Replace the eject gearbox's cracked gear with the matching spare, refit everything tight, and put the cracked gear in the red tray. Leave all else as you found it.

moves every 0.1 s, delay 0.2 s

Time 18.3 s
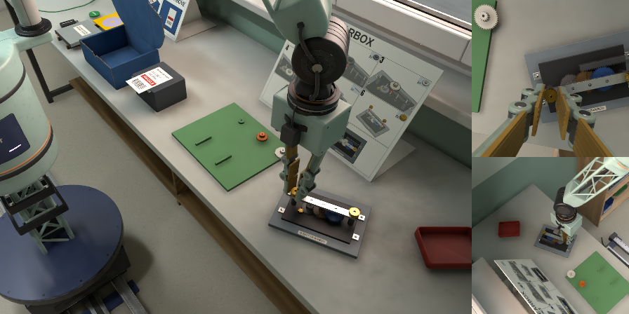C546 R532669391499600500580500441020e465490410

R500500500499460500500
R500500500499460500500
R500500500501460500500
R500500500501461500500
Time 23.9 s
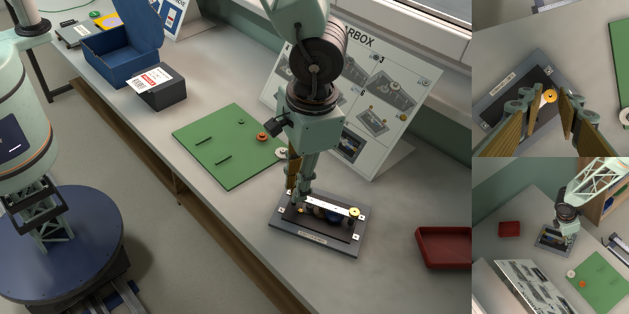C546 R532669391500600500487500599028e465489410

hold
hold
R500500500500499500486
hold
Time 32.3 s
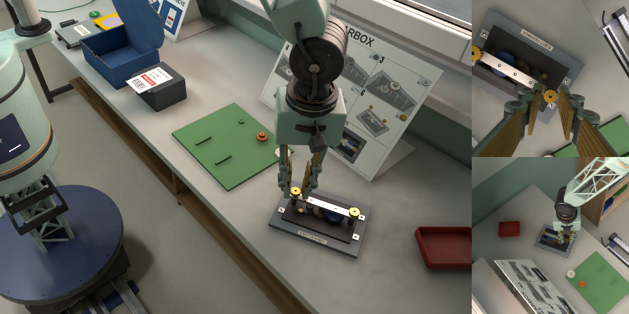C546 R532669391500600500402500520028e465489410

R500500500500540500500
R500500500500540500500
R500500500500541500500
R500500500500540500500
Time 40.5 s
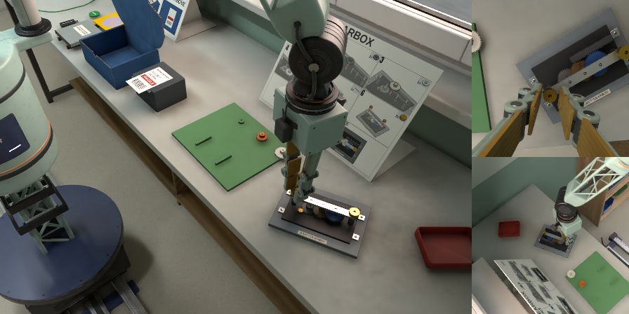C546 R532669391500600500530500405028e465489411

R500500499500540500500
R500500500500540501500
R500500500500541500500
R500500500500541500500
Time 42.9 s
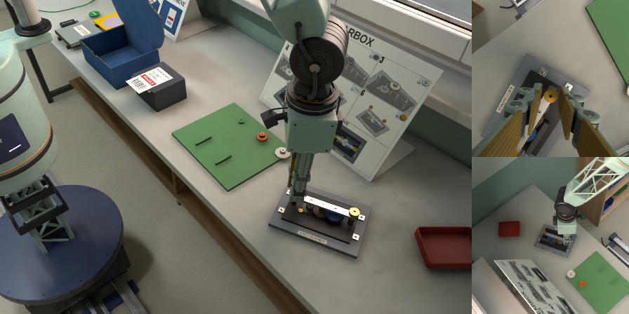C546 R532669391500600500505500600028e465489410

hold
hold
R500500500
R500500500500498500500
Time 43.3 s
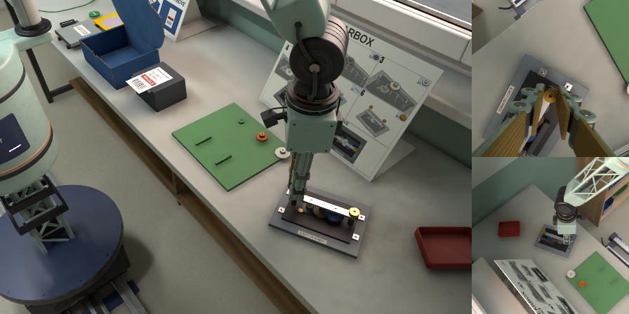C546 R532669391500600500506500600021e465489410

R500500500500486500493
R500500500500470500504
R500500500500461500500
R500500500500459500500
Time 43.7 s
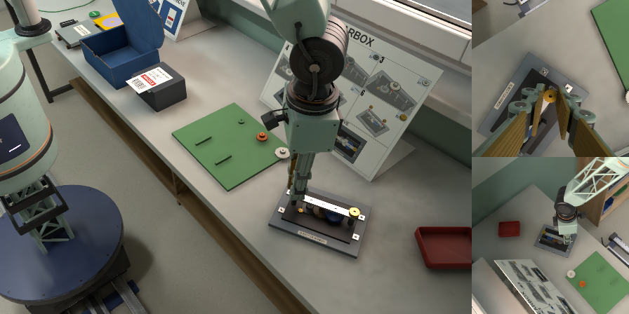C546 R532669391500600500483500598020e465489410

R500500500500460500500
R500500500500460500500
R500500500500460500500
R500500500500460500500
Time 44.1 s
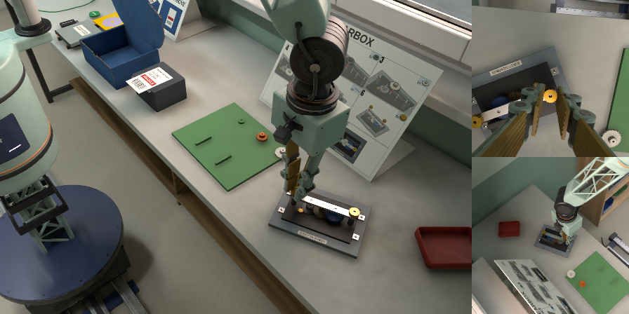C546 R532669391500600500428500570020e465489410

R500500500500460500500
R500500500500460500500
R500500500500459500500
R500500500500460500500
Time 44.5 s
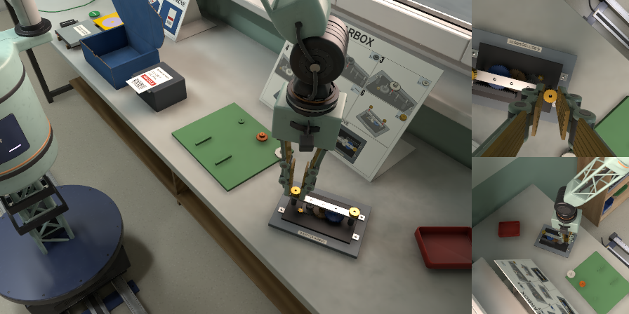C546 R532669391500600500401500516020e465489410

R500500500500460500500
R500500500500460500500
R500500500500460500500
R500500500500460500500
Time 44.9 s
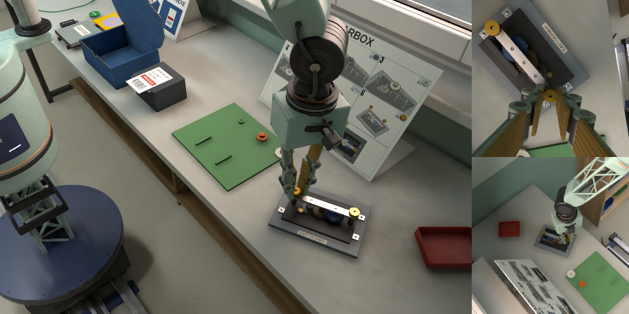C546 R532669391500600500411500455020e465489411

R500500500500460500500
R500500500500460500500
R500500500500460500500
R500500500500459500500
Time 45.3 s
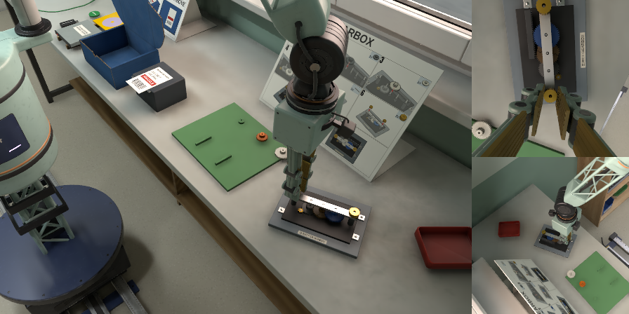C546 R532669391500600500453500412020e465489411

R500500500500460500500
R500500500500460500500
R500500500501460500500
R500500500501459500500
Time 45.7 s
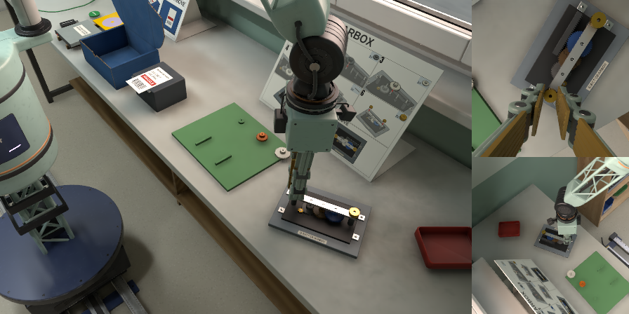C546 R532668391500600500513500401020e465489411

R500500500500460500500
R500500500499460500500
R500500500500460500500
R500500500500459500500
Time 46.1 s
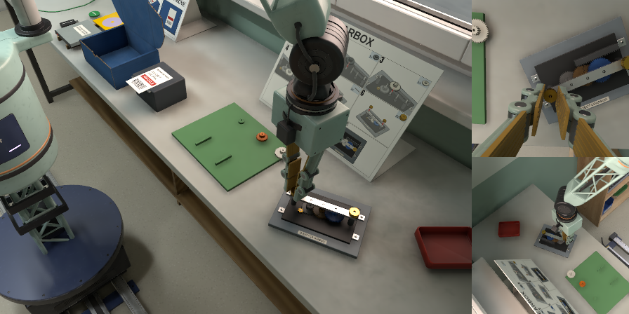C546 R532668391500600500568500427020e465489411

R500500500500460500500
R500500500500460500500
R500500500500460500500
R500500500500460500500
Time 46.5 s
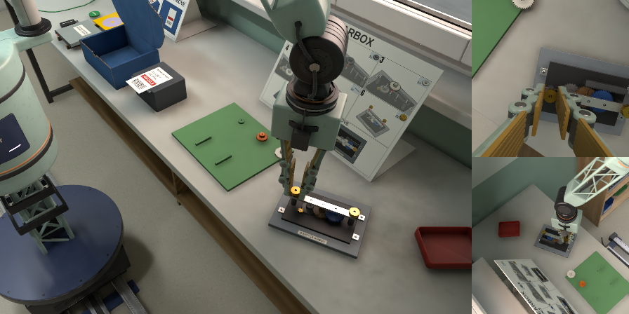C546 R532668391500600500598500480020e465489411

R500500500500460500500
R500500500500460500500
R500500500500459500500
R500500500500460500500
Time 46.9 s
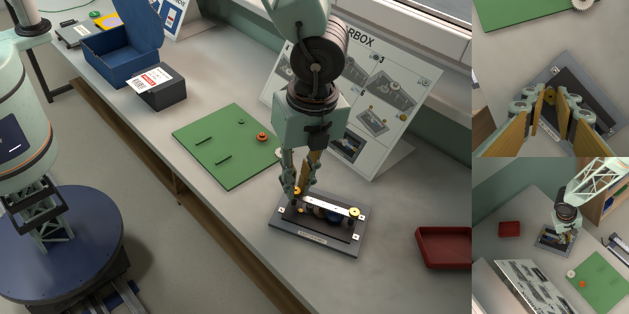C546 R532668391500600500591500541020e465489411

R500500500500460500500
R500499500500466500500
R500498500501482500500
R500498500
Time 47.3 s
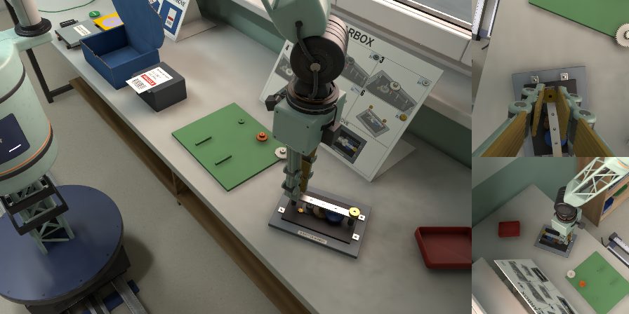C546 R532668391500600500554500584020e465489411

R500499500500500500500
hold
hold
R500493500
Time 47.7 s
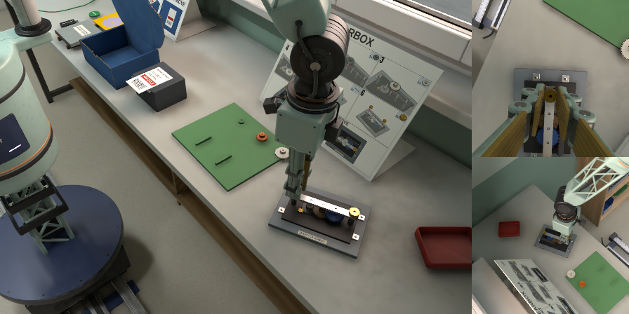C546 R532668391500600500550500587020e464489411

R499486501500503500500
R495481506500512500500
R491482512500522500500
R487486516500529500500
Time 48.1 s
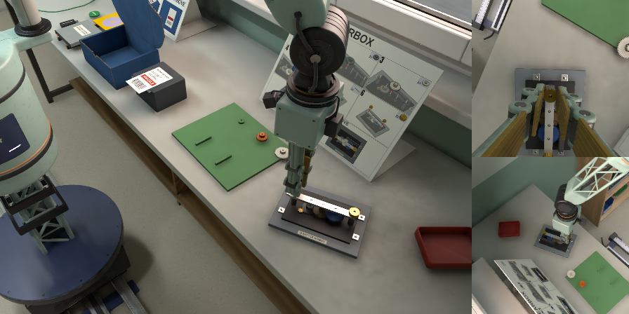C546 R532663392500600500557500582020e462485412

R485491518501533501500
R485496519501535501500
R485498520501536501500
R485499520501536501500
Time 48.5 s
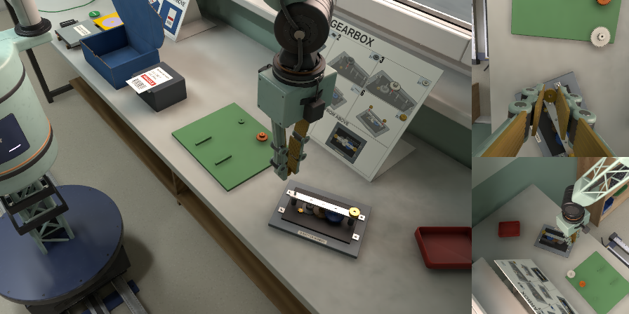C546 R525659400501600500589499546020e458478417

R484499520501535501500
R485500520501535501500
R485500520500536501500
R484502520501536501500
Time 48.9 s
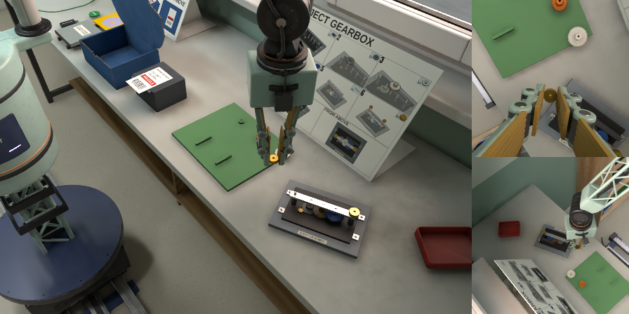C546 R519658409501600500600499493020e456474422

R485504519501536501500
R486509518501535501500
R487513516501535501500
R489517513501535501500
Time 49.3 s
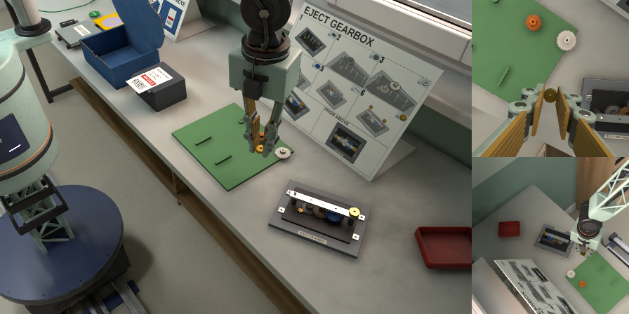C546 R512660417501600500581499442020e455473427

R492519511501535500500
R494522508500536500500
R496523505500534500500
R497524503500525500500
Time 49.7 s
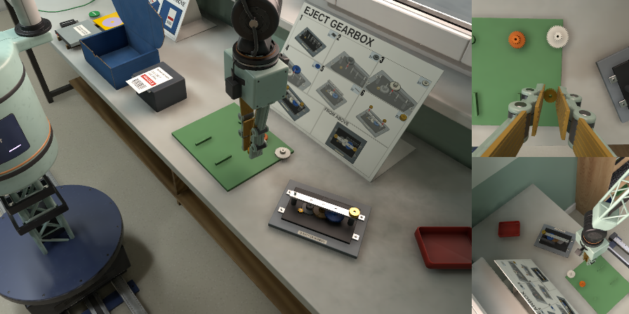C546 R508669422500600500539500408020e459477429

R499523501500516500500
R499516501500508500500
R500510500
R500505500
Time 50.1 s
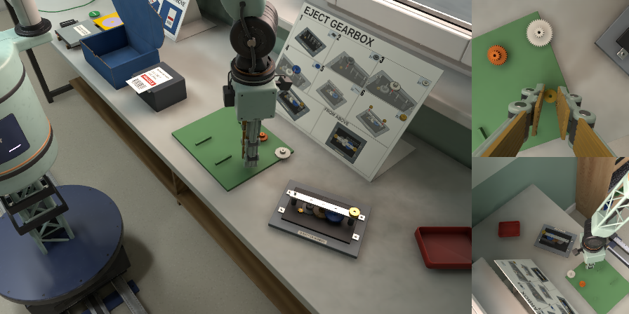C546 R507678423499600500512500401020e465484429

R500503500
R500502500
hold
hold
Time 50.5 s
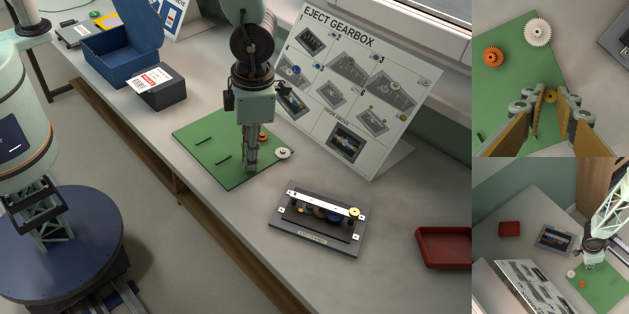C546 R508680423500600500512500401020e466485429

hold
R500500500500500499510
R500500500500500500509
hold
hold
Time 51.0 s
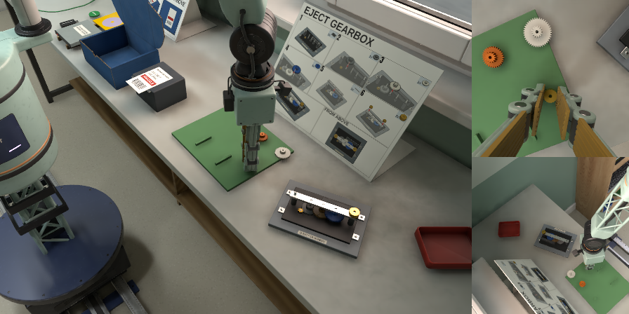C546 R508680423500600500512500401020e466485429

hold
hold
R500496500
R500489500
